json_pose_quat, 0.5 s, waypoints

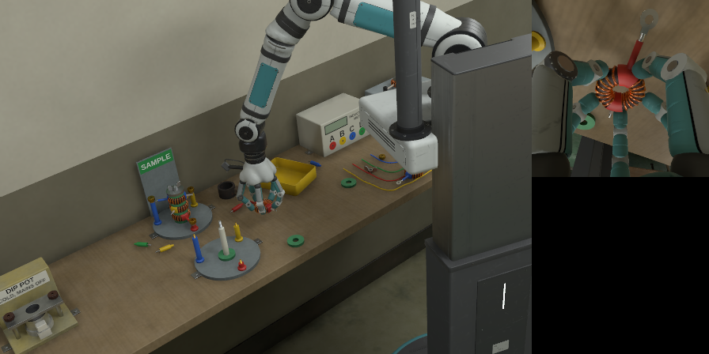R 346 461 69, 0 0 -100, -1 -100 0, 52, tips 0 -34 146, 32 -10 146, 20 28 146, -20 27 146, -32 -10 146. Base. Camera -1180 730 1078, 84 -16 -51, -27 -95 -14
{"arm": {"position": [0.346, 0.461, 0.069], "rotation": [0.000, 1.000, -0.004, 0.002], "gripper": 0.052, "thumb": [0.000, -0.034, 0.146], "index": [0.032, -0.010, 0.146], "middle": [0.020, 0.028, 0.146], "ring": [-0.020, 0.027, 0.146], "little": [-0.032, -0.010, 0.146]}, "base": [0.000, 0.000, 0.000]}

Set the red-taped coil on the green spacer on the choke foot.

{"arm": {"position": [0.327, 0.484, 0.120], "rotation": [-0.001, 0.948, 0.318, 0.002], "gripper": 0.037, "thumb": [0.000, -0.022, 0.142], "index": [0.017, -0.006, 0.140], "middle": [0.011, 0.016, 0.141], "ring": [-0.011, 0.015, 0.141], "little": [-0.016, -0.006, 0.140]}}
